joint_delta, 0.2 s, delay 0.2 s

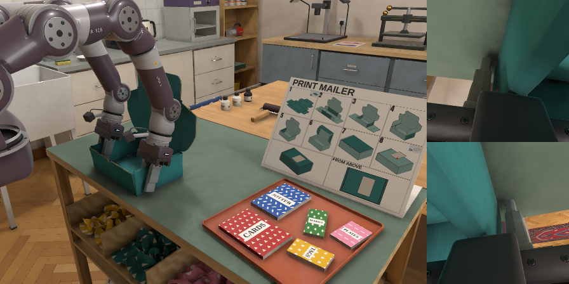R joints -7 65 9 85 5 44 4, 400 -132 25, -40 0 -92, -1 -100 0, 22. L joints -9 64 13 82 5 45 3, 403 121 25, -39 0 -92, -3 -100 1, 21. Torso joints 769. Base. Camera -44 -846 524, 64 65 -41, 70 -71 -2

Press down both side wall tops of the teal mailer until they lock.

R500522500483501505498494 L498527497478497513504495 T498 B500500500
